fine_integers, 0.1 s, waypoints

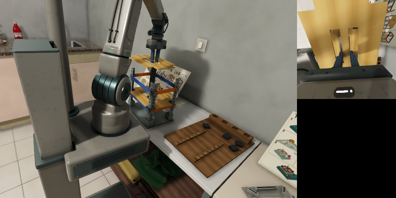R 433 268 350, 0 -1 -100, 100 1 0, 21. Base. Camera -148 -513 604, 52 71 -47, 83 -54 11
43292,26793,34969,22030,22294,-26,2134,0,0,0

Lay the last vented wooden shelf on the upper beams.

42291,22650,32859,21316,22917,-52,0,38,2,4
